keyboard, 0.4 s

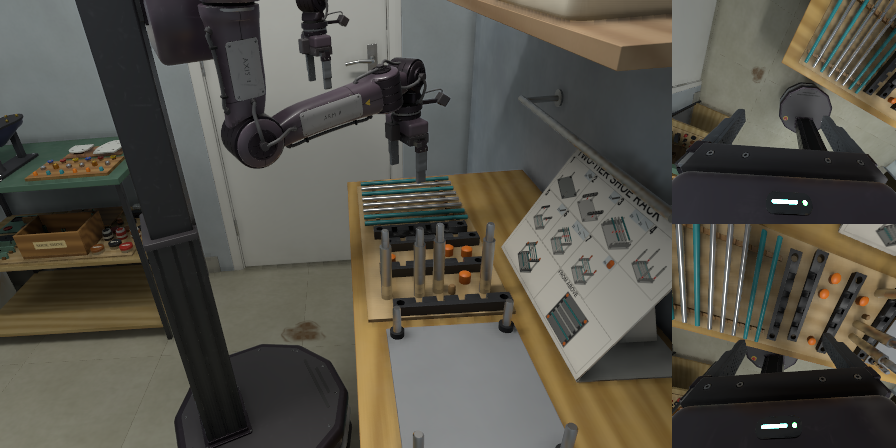R 128 436 1002, 1 100 0, 37 0 -93, 110. L -70 300 1338, 0 100 0, 39 0 -92, 110. Base. Camera 634, -4 49 87, 100 8 0

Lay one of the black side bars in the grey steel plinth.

R> d16 f47 s13 i3 e8 l10 x40 L> w1
